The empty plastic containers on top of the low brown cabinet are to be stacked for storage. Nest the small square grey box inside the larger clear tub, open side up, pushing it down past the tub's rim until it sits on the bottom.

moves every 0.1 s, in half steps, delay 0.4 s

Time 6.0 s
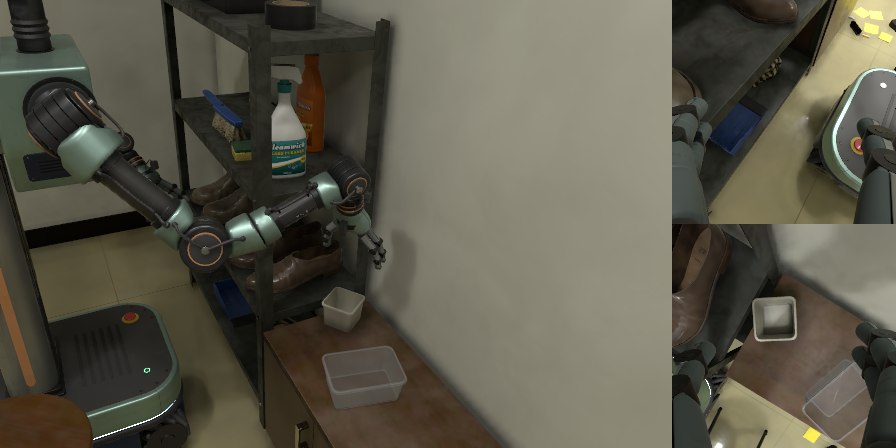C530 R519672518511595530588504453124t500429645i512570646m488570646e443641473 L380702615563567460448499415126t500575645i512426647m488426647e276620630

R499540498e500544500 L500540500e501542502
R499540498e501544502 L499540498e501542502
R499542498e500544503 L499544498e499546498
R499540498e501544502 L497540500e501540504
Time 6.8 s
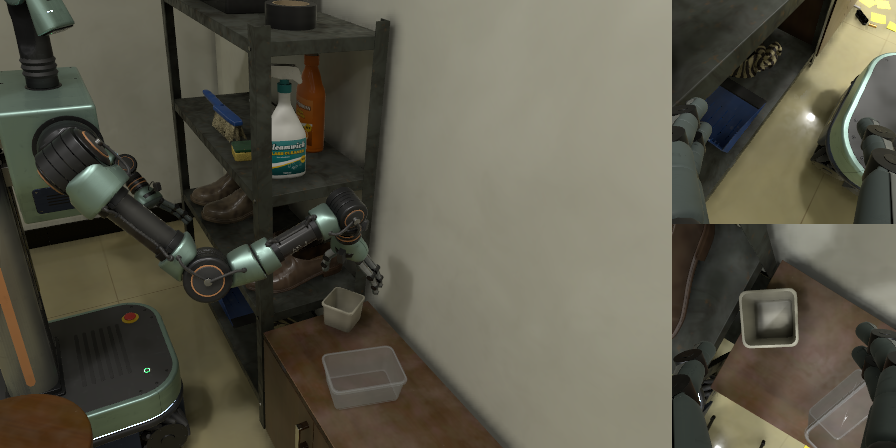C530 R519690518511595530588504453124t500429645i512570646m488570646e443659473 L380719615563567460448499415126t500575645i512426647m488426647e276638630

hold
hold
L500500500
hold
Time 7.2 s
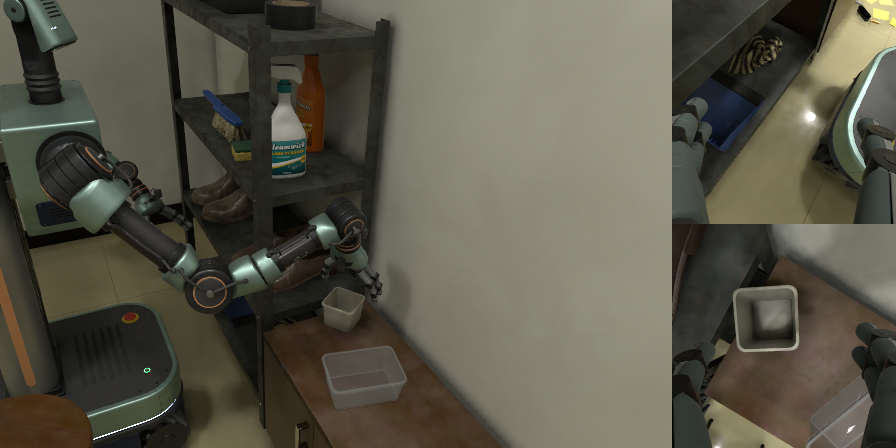C530 R519695518511595530588504453124t500429645i512570646m488570646e443666473 L380724615563567460448498415126t500575645i512426647m488426647e277642633

Rt500501500i500499500m500499500
R494510505t500510500i500490500m500490500
R485524513t500512500i500488500m500488500
R480544520497502500500t500511500i500488500m500488500
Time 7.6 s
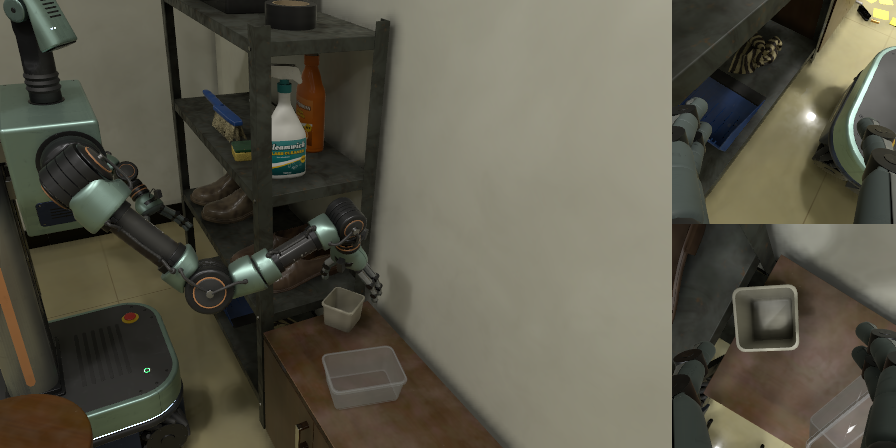C530 R519695518511595530588504453124t500429645i512570646m488570646e443667473 L380724615563567460448499415126t500575645i512426647m488426647e277643632

R479560525t500507500i500488500m500488500
R488564524t500505500i500488500m500488500
R495564521t500505500i500488500m500488500
R502548516t500506500i500488500m500488500
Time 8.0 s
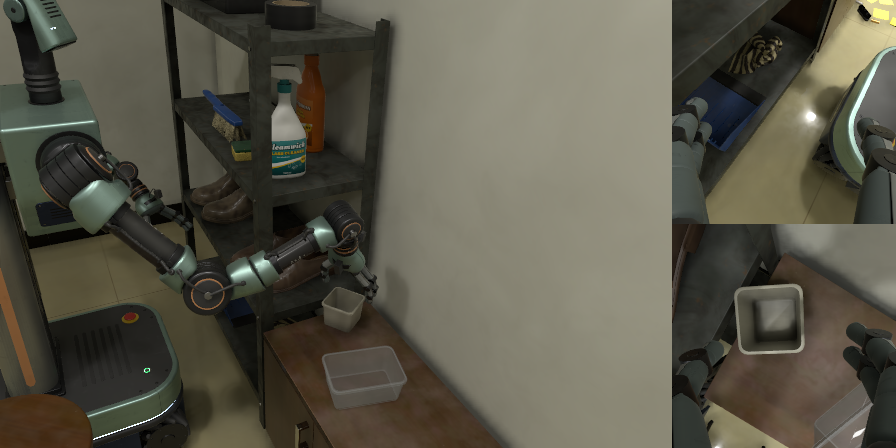C530 R517699520511595529588504453104t500439646i512560647m488560647e442668474 L380724615563567460448499415126t500575645i512426647m488426647e276643632

R503536510t500507500i500495500m500495500
R502522506t500497500i500499500m500499500
Rt500503501i500497500m500498500
Rt500507501i500493500m500494500
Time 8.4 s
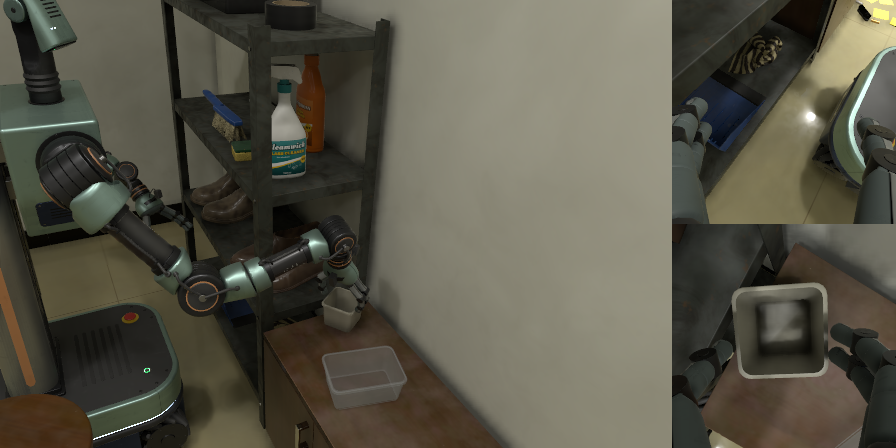C530 R515712525511595528588503453084t500445646i512547647m488547647e437672478 L380724615563567460448499415126t500575645i512426647m488426647e276643632

Rt500511501i500492500m500493500
Rm500493500
Rt500513500i500489500m500490500
hold
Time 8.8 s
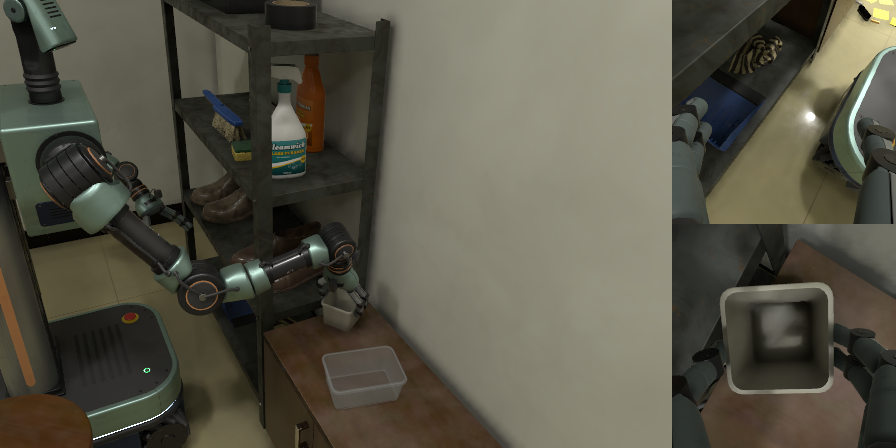C530 R516716526512595528588503453083t500445646i512545647m488545647e436673479 L380724615563567460448499415126t500575645i512426647m488426647e276643632

Rm500490499
Ri500488499m500489499
R500488497
R500468497
R503442490500494500500
R505422479500488500500
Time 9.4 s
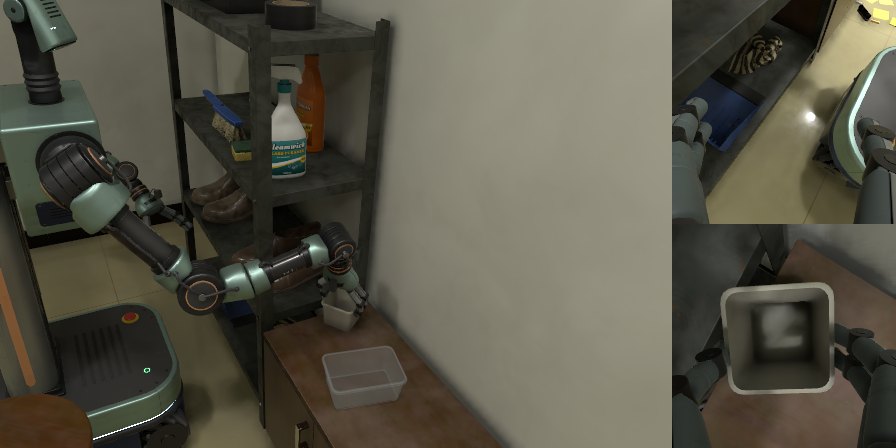C530 R516716526512595528588503453081t500446646i512545647m488544647e436673479 L380724615563567460448499415126t500575645i512426647m488426647e276643632

R508414457500478500500
R512422432500470500500
R517440411500464500500
R521464396501462502500
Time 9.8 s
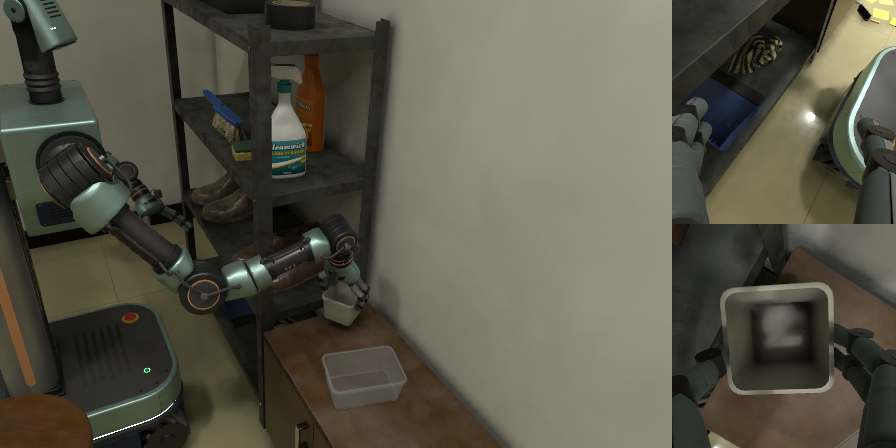C530 R516708524511595528589503455081t500446646i512544647m488544647e438672479 L380724615563567460448499415126t500575645i512426647m488426647e276643632

R520486391501462502500
R522498388500462500500
R522502390500464500500
R521502389500464500500
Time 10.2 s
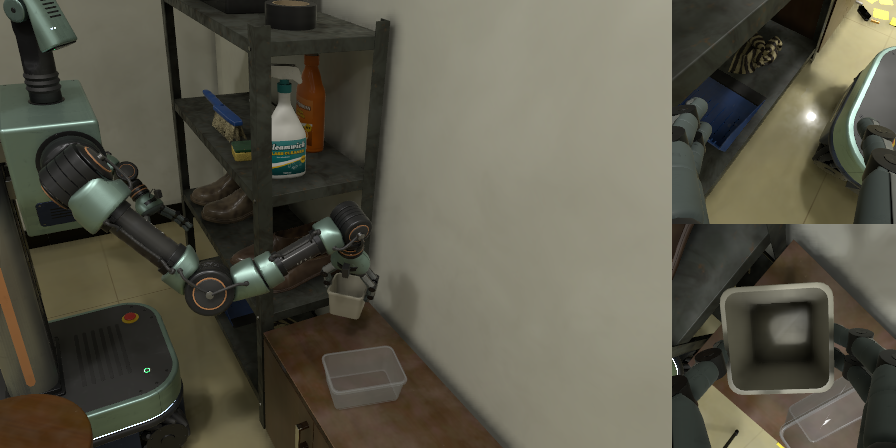C530 R519694510505595530597503475081t500446646i512544647m488544647e444665469 L380724615563567460448499415126t500575645i512426647m488426647e276643632

R518502395500466500500
R517502404499468498500
R515502422499476498500
R509500444
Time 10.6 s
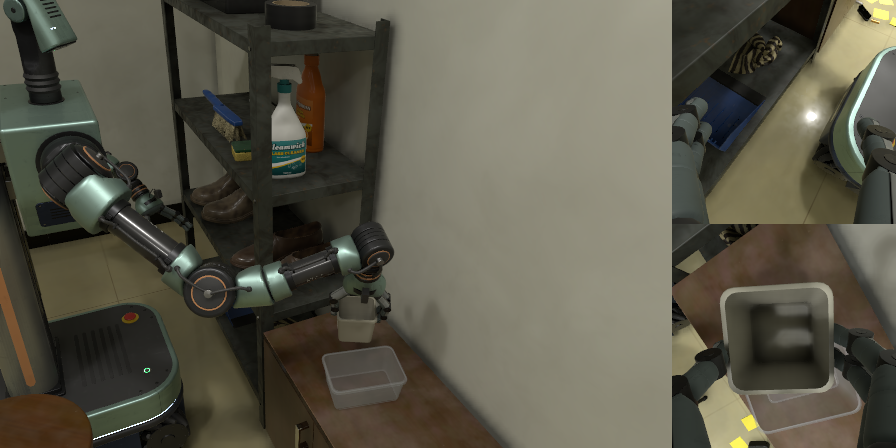C530 R523693487496595531600504502081t500446646i512544647m488544647e449656457 L380724615563567460448499415126t500575645i512426647m488426647e276643632

R504500465500496500500
R502498486
R500498497
R498498501499500498500
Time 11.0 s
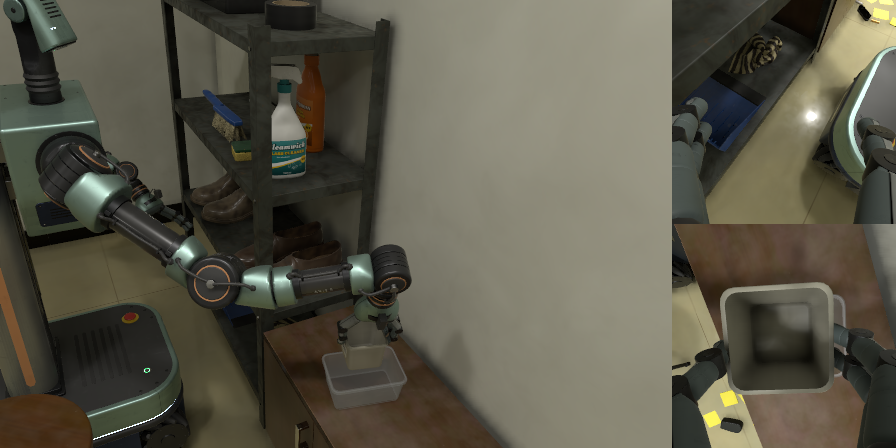C530 R526694468490595529598504522081t500446646i512544647m488544647e453648452 L380724615563567460448499415126t500575645i512426647m488426647e276643632

hold
hold
hold
hold
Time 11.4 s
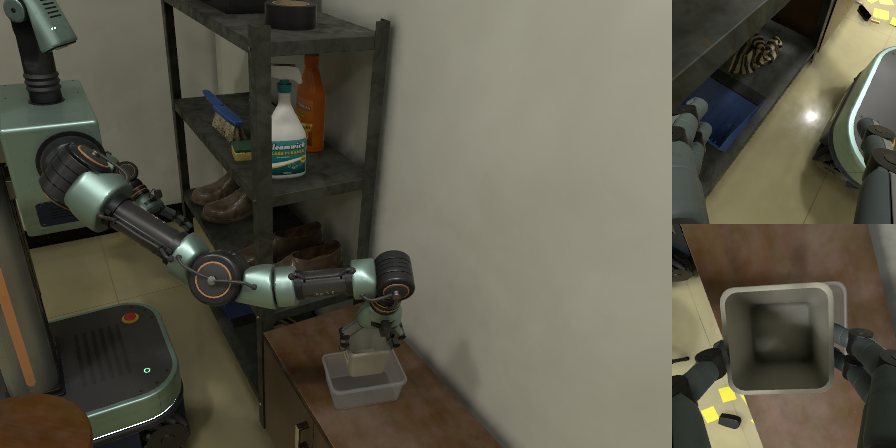C530 R527694465490595529597504522081t500446646i512544647m488544647e454645452 L380724615563567460448499415126t500575645i512426647m488426647e276643632

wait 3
R500510503
R501526504
R501540504
R501548504
R500554503
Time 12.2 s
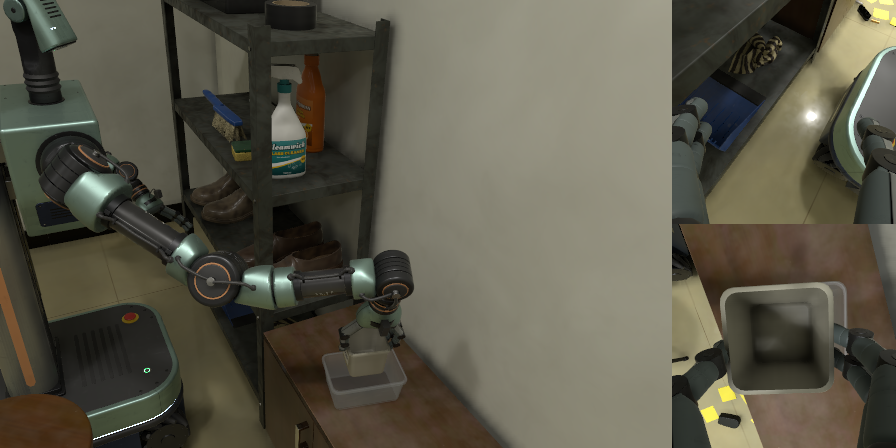C530 R527695465490595529597503522081t500446646i512544647m488544647e453646452 L380724615563567460448499415126t500575645i512426647m488426647e276643632

R500554500
R500546500
R498536501
R497526500
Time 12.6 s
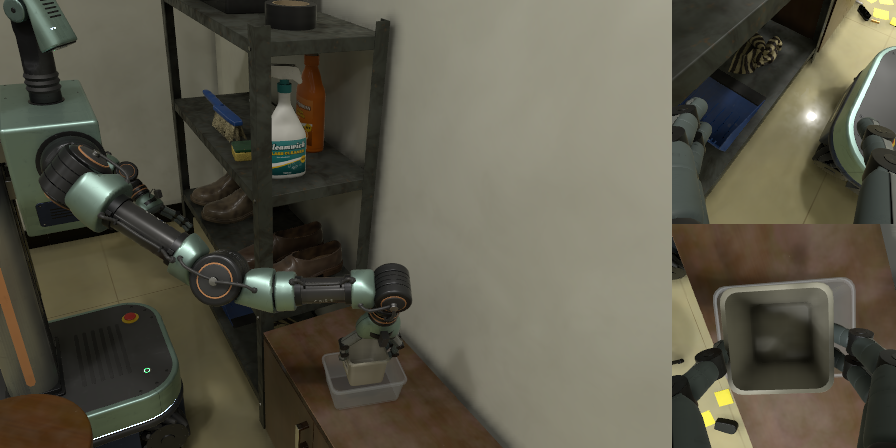C530 R527704466490595529597503522081t500446646i512544647m488544647e454647454 L380724615563567460448499415126t500575645i512426647m488426647e276643632

R499516498
R500506500
hold
hold
